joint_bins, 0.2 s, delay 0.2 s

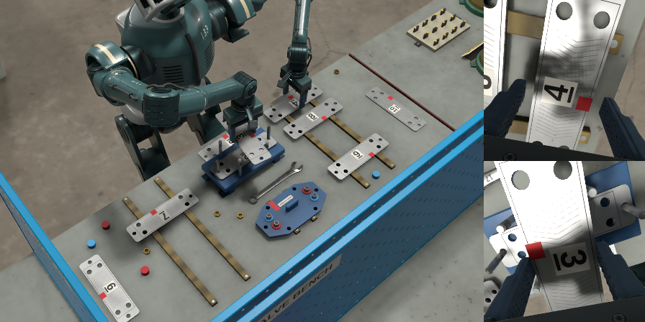R joints 114 4 -111 111 -72 65 107, 315 42 991, 0 -1 -100, -15 -99 1, 63. L joints 71 98 -109 139 62 -64 -45, 218 356 856, 0 0 -100, -100 4 0, 76. Torso joints 427. Base. Camera 1197 -698 2364, -47 39 -80, 64 77 0

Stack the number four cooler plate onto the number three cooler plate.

120 130 134 128 121 135 48 123 128 128 128 128 127 128 128 176 128 128 128 128
